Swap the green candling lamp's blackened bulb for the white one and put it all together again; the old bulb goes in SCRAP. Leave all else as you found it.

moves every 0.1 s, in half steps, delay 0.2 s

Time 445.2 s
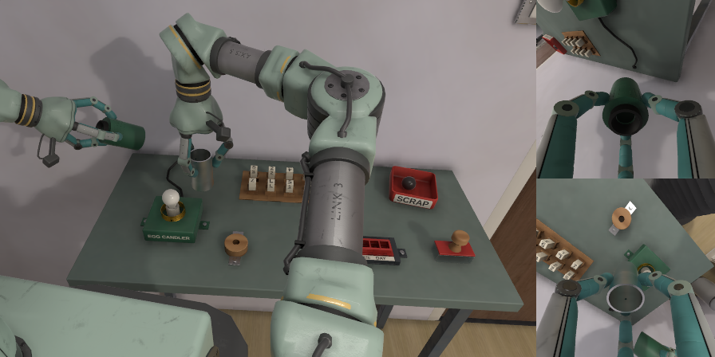C540 R464619399500600500401500485040t500472647i524514646m476514646e521564357 L416622429566557549437577494052t500534646i530483646m471483646e344624350

R458502492
R482506496
R498506496
R502506498
hold
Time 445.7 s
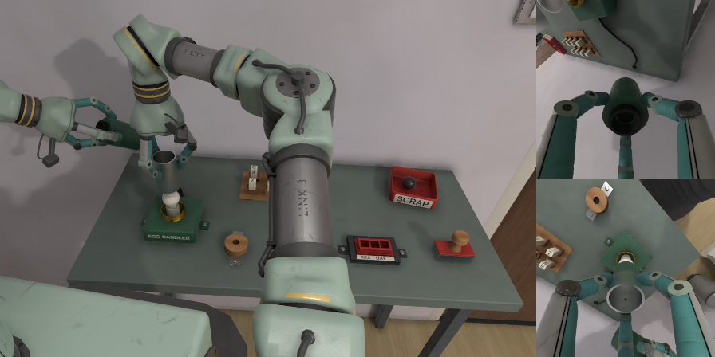C540 R454620398500600500401500485040t500472647i524514646m476514646e513565358 L416622429566557549437577494052t500534646i530483646m471483646e344624350

hold
R502496496
R502496496
hold
R502500498
R502516498
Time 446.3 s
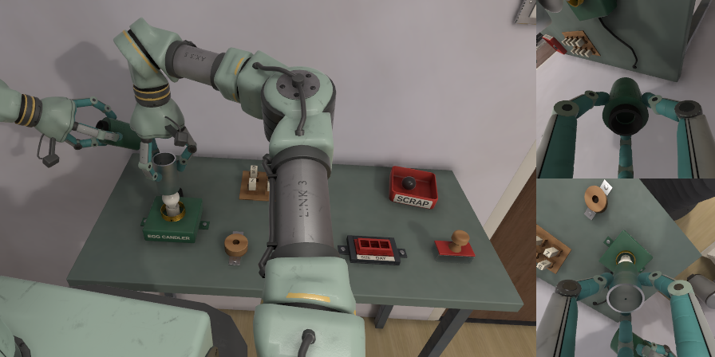C540 R454621398500600501401500485040t500472647i524514646m476514646e513565358 L416622429566557549437577494052t500534646i530483646m471483646e344624350

R502536498498500500500
R504558496
R504568498
R502562496
R502546496
R500530496
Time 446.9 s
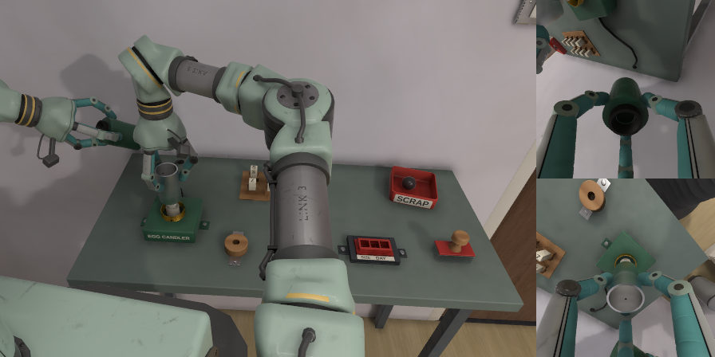C540 R454633398500600499401500485040t500472647i524514646m476514646e513572360 L416623429566557549437577494052t500534646i530483646m471483646e344624350

R502522496
R502518498i487491494e496524504
R502516496
R502510498
hold
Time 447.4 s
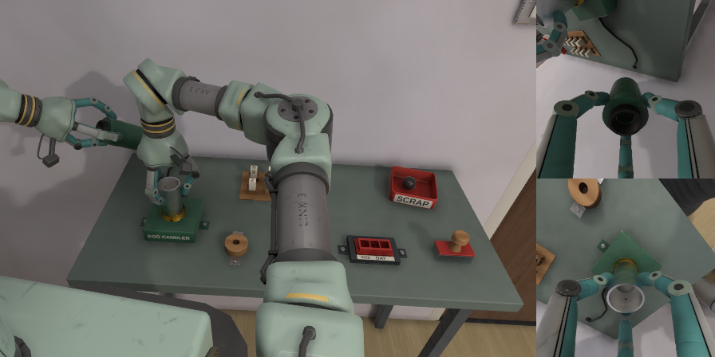C540 R454638398500600500401500485040t500472647i524514646m476514646e514577360 L416622429566557549437577494052t500534646i530483646m471483646e344624350

hold
hold
Rt500509497i490493496m509494496
Rt500503499i496498499m503498499
Rt500499500i501500500m499500500
Rt500498500i502501500m498501500
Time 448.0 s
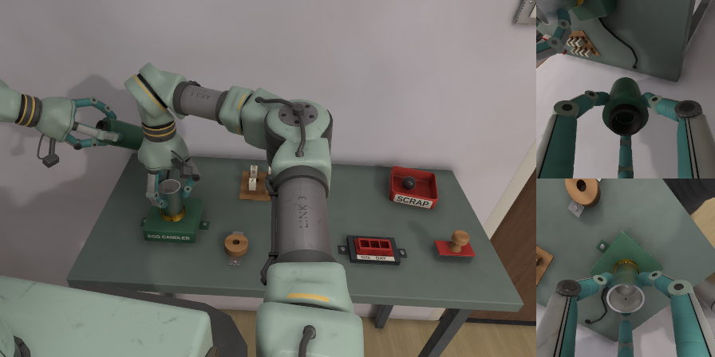C540 R454639398500600500401500485041t500471647i525514647m475514646e514578360 L416622429566557549437577494052t500534646i530483646m471483646e344624350

Rt500497500i503501500m498501500
Rt500496500i503502500m497502500
Ri503502500
Rt500498500m498501500
hold
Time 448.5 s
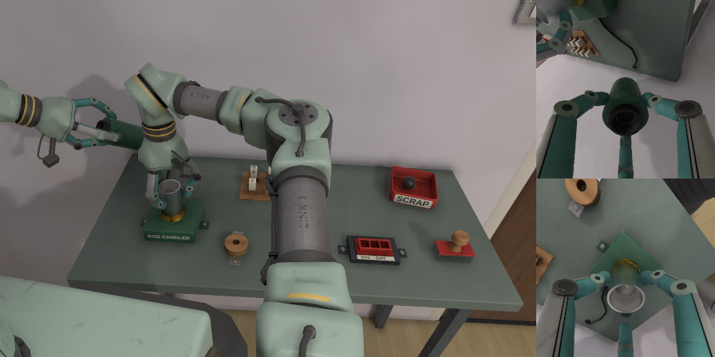C540 R454639398500600500401500485051t500466647i529517647m472517646e514578360 L416622429566557549437577494052t500534646i530483646m471483646e344624350

Rm499500500
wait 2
R502468496t500494500i505503500m495503500
R504438496502500500500
R510406492504500504500
R522396484508500508500t500497500i503502500m497502500 L504494494500500502500
R544410468514500518500t500490500i509505500m491505500 L518484484492498506500
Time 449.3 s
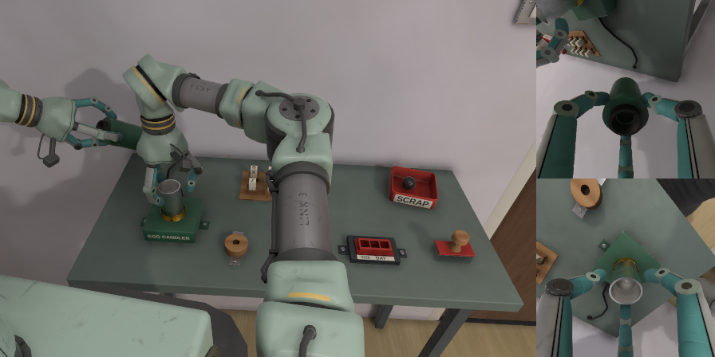C540 R455629398499600501401499485063t500460647i534520647m466520646e515573360 L416622429566557549437577494052t500534646i530483646m471483646e344624350

R564430456520500526500t500482500i515509500m484509500 L534474472482496514500
R578458448524500532500t500480500i518510500m482510500 L552460460472492522500
R582472446526500534500 L562454452468490528500
R580484446526500534500 L566452448466488530500
R578486446526500532500 L566454446464488530500
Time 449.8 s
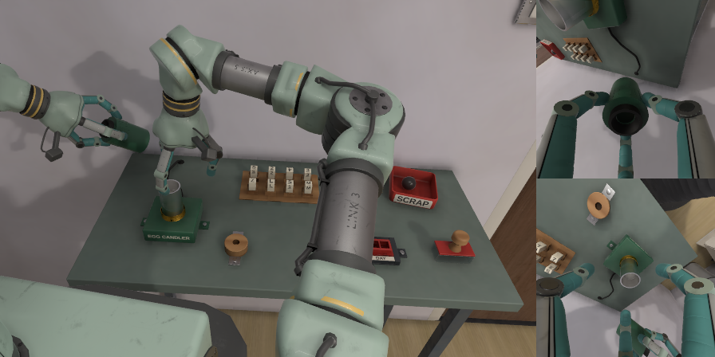C540 R466618390482597515403484484105t500439647i552530647m448530647e541570353 L422618424557570543430569481052t500534646i530483646m471483646e348615357

R576488446526500532500m499501500 L564462446464486530500
R576488446526500532500 L564468448466486532500
R578488446526500534500 L566480446468486534500
R580488446526500534500 L568486448468486534500
R580488446526500534500 L568494446468484534500
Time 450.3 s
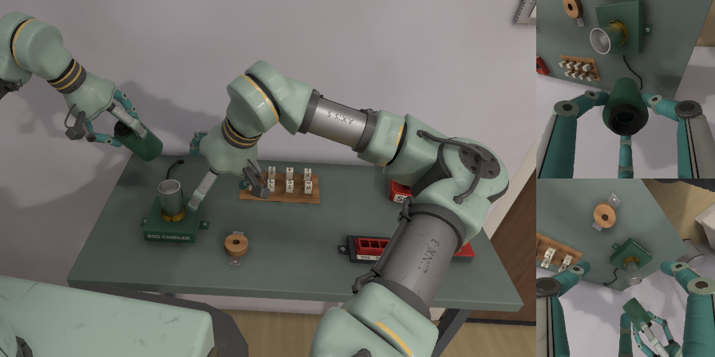C540 R484615379457583535410463478110t500437647i555531647m446531647e570583338 L437611411532591525419540457052t500534646i530483646m471483646e362596370

R576490446526498532500 L568498448470484534500
R570490450524498530500 L564500450472484532500
R564490456522498528500 L558502454474486530500
R552492464518500522500 L546500460478488526500
R540494470514500518500 L536500468484490520500
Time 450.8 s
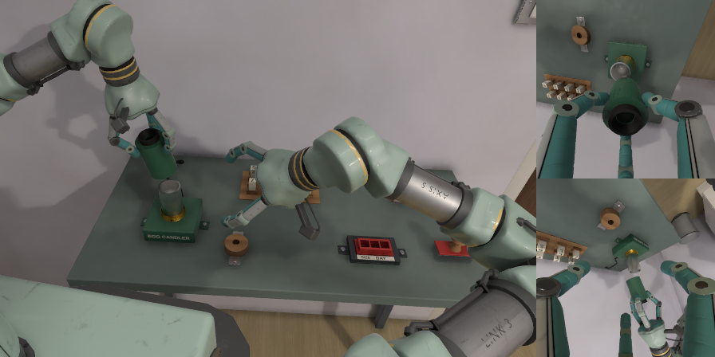C540 R498613370441566547419449470110t500437647i555531647m446531647e591596310 L449612402510599508419512443052t500534646i530483646m471483646e382581377

R522494480 L520502480490494512500
R508496490504500506500 L508506490
L498508496
R496498500 L496508500
hold
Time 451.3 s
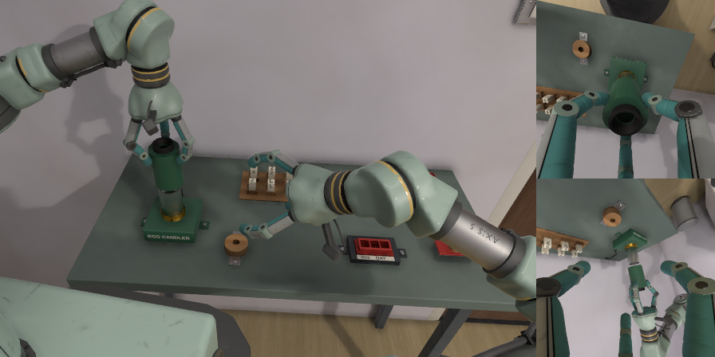C540 R503612366436557551424444467110t500437647i555531647m446531647e596599298 L454613397500600500421500439052t500534646i530483646m471483646e391578378

hold
hold
hold
hold
hold
hold
